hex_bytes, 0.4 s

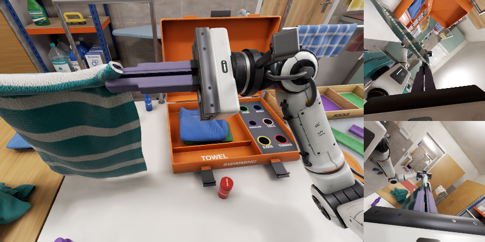R -94 117 216, -99 0 -11, -9 -59 80, 4. L -296 117 191, 99 0 11, -9 -59 80, 4. Base. Head -5 42. Camera 1268, 0 67 74, 100 0 0

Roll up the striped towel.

7F47457E67F67FD454FFF814746819810807BB7FFF800800800800800
